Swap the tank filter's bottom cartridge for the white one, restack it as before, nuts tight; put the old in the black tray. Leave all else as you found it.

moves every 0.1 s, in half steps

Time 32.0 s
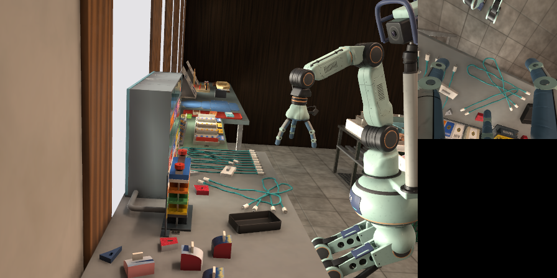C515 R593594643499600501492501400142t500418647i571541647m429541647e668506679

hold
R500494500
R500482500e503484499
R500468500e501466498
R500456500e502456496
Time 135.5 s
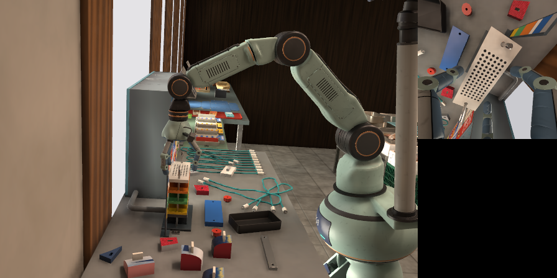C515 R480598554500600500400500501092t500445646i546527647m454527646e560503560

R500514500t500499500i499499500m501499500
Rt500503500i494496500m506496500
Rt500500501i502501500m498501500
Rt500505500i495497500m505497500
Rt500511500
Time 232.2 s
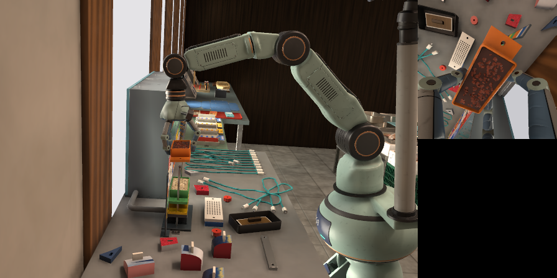C515 R480583554506600496400506500068t500452646i533521646m467521646e561503561

hold
hold
hold
R502504501498502499500
R502508501496504498500
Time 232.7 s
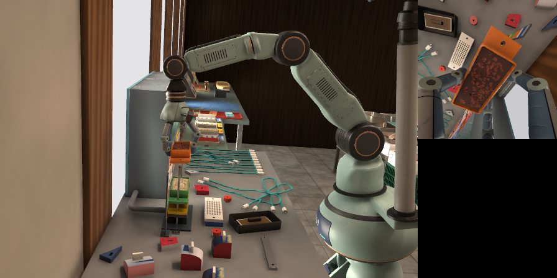C515 R480584554507600495400507501068t500452646i533521646m467521646e560503561

R501510503
R499512502
R500512500
R501510498i498491499m502491499
R500506500
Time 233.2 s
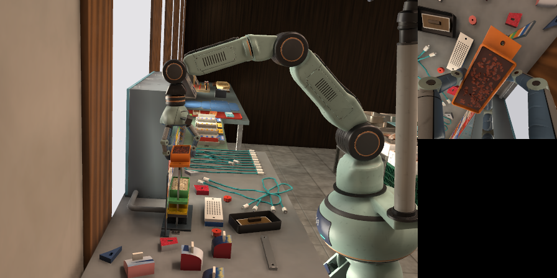C515 R480587554507600494400507502068t500452646i533520646m467521646e560504561

R499504502
hold
hold
hold
R500508500
R500520500502500501500
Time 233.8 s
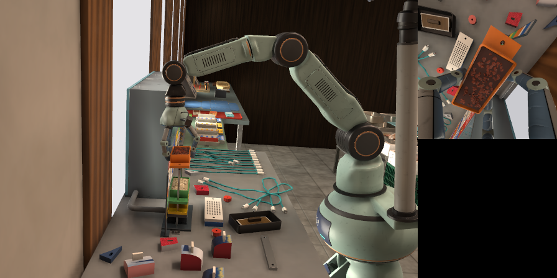C515 R480588554507600494400507502068t500452646i533520646m467521646e559504561

R503538499503500506500
R505552498506500510500
R505560498507500508500
R503564499
R503548499
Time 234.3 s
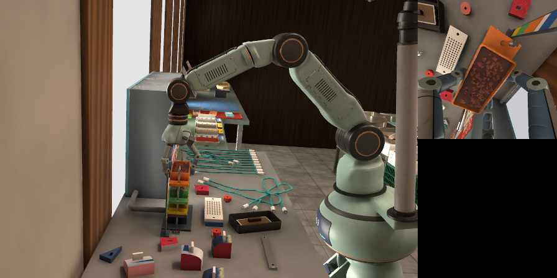C515 R480603554501600498400501502068t500452646i533520646m467521646e558505560

R502526501
R503510499
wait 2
R502502501t500510499i498495499m502495499
Rt500503500i500498500m501498500
Rt500499500i501500500m499500500
R500502500t500497500i503501500m497501500
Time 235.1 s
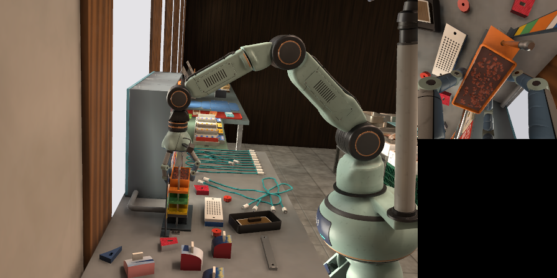C515 R480606554501600499400501502069t500451647i533521646m467522646e557506560

Rt500495500i505502500m495502500
Rt500490500i515507500m485506500
Rt500494500i515507500m484506500
Rt500500499i509504500m490503500
R500496500t500499500i506502500m494503500
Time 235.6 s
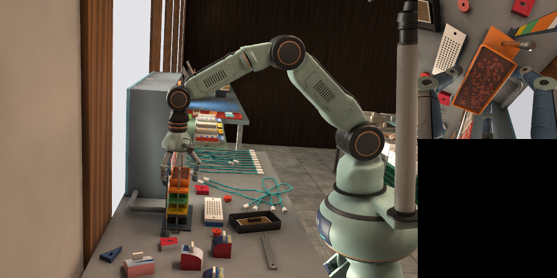C515 R480607554501600498400501502096t500443646i548528646m452528646e557506560

R501474498502500501500t500499500i503501500m498501500
R503448499504500502500i502501500
R510426499
R519416499
R546432500
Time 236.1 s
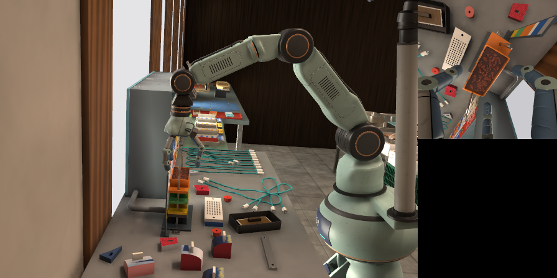C515 R483592554500600500400500502099t500442646i550529647m450529646e564500560

R574458502500498500500
R589490507
R590514519
R575536534
R554556543
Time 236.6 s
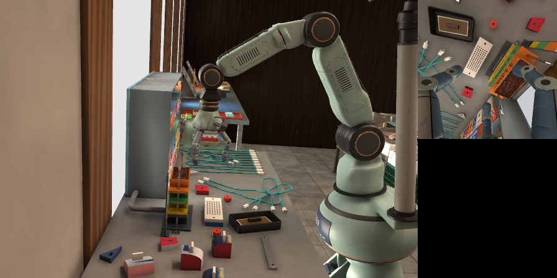C515 R504591558500600500400500501099t500442646i550529647m450529646e581488562

R530578532
R512594516
R504600505
R502596501
R500584500
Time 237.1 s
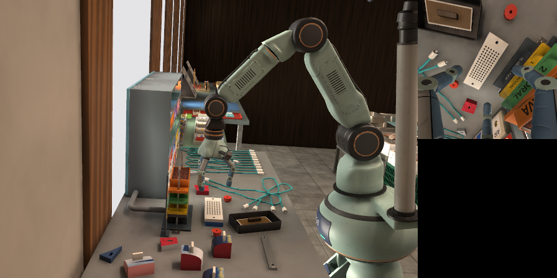C515 R509615562501600500400501501099t500442646i550529647m450529646e572494563

R500566500
R500542500
R500522500
R500510500
R500506500
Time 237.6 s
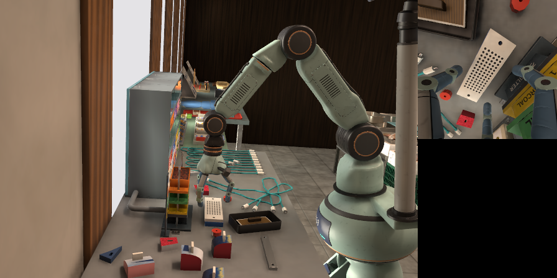C515 R508626562500600500400500501099t500442646i550529647m450529646e565498563

hold
hold
hold
R500518500
R502536501t500502500i499500500m501499500
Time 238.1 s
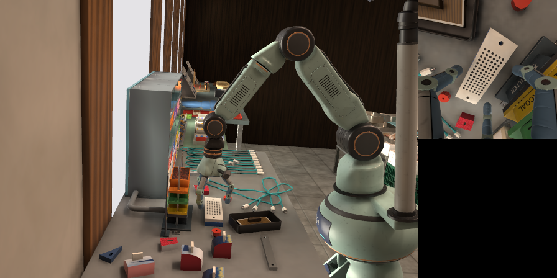C515 R508629562500600500400500501099t500442646i550529647m450529646e564499563

R502538501500498500500t500505500i495497500m506496500
R500528500t500503500i497498500m503498500
R500516500t500503500i496497500m505497500
R500506500t500500501i499500500m499501500
Rt500501500i495497500m504498500
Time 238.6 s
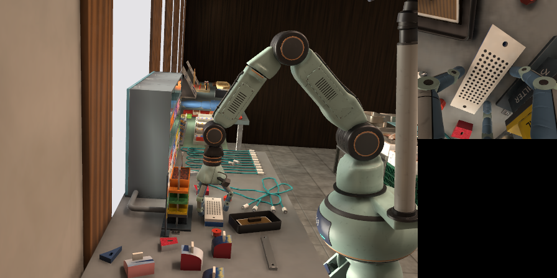C515 R509635563500600500400500500090t500446647i546527647m455526646e561503563

Rt500503500i495497500m505497500
Rt500511500i490494500m510494500
Rt500512500i496497500m504497500
Rt500510500i496498500m504498500
Rt500498500i496497500m499500500
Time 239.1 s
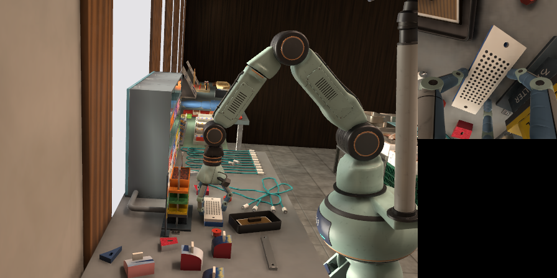C515 R509634563500600500400500500076t500454647i539524647m461524646e561503563

Rm500499500
hold
Rt500504499i499498499m502498500
Rt500508499i496497499m506496499
hold
Ri495496499
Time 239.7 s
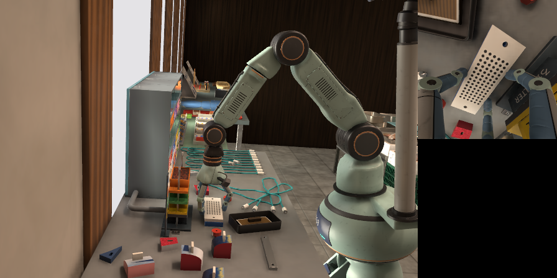C515 R509635563500600500400500500073t500452647i537523646m463523646e561503563

R500496500
R500490500
R500480500
R500476500
R500484500
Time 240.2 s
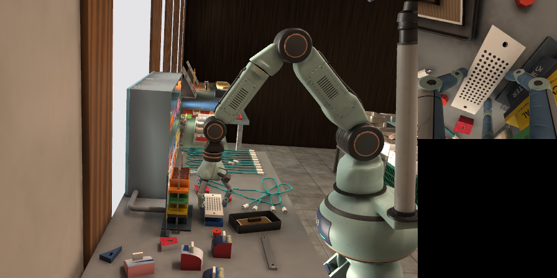C515 R509630563500600500400500500073t500452647i536522646m463523646e563501563

R500494500
hold
hold
R500482500
R500460500i497495500m502496500
R500434500
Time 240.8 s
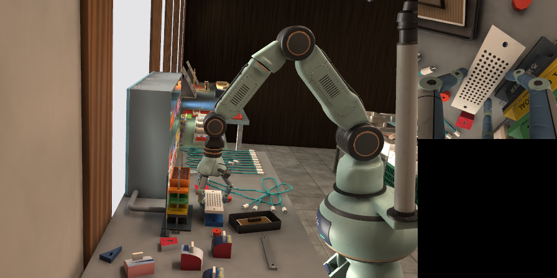C515 R509626563500600500400500500073t500452647i536522646m463522646e566498563

R498414499
R498402499499500497500
R498400499498500495500
R490400497496500495500
R478404495496500495500i497497499m504497499
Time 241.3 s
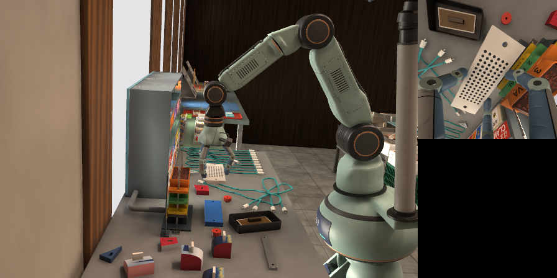C515 R508600562502600498400502500073t500452647i536522647m463522646e578489564

R458414489498500495500
R438430480498500495500
R419456474497500496500
R410480474497500496500
R419496477
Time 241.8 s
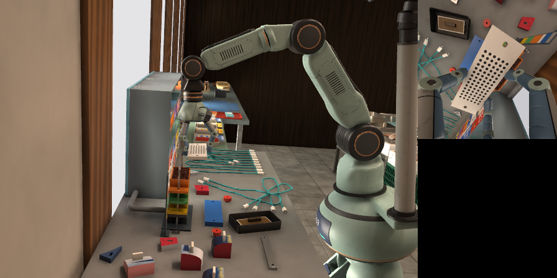C515 R490583557506600496400506500072t500452647i536522646m464523646e569496562

R436506479
R459510487i497496499m502496500
R481510494
R492508498
hold
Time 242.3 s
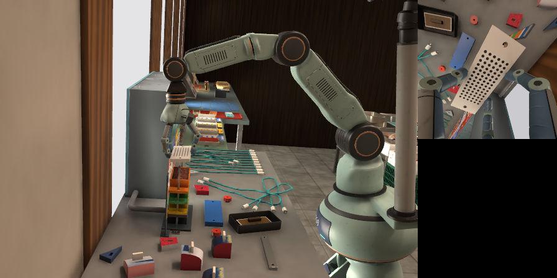C515 R480585554507600496400507500072t500452647i535522646m464522646e560503561

hold
R500500500
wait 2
R500504500500502500500
R502510501m503497500
R502512501
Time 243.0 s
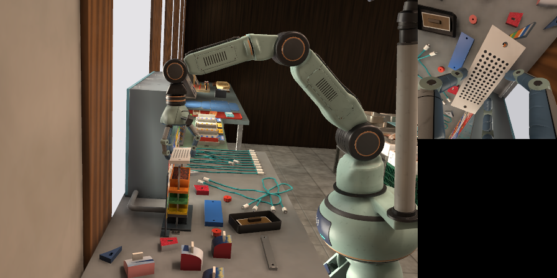C515 R480587554506600496400506501072t500452647i535522646m464522646e560503561

R500512500
R500512500
R500512500
R500508500
R499504502
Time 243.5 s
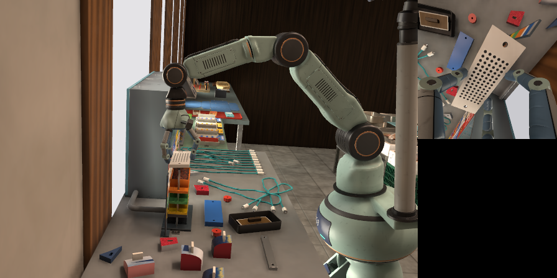C515 R480590554506600496400506501072t500452647i535522646m464522647e559504561

hold
hold
hold
R500508500
R500520500
R501534498503500506500
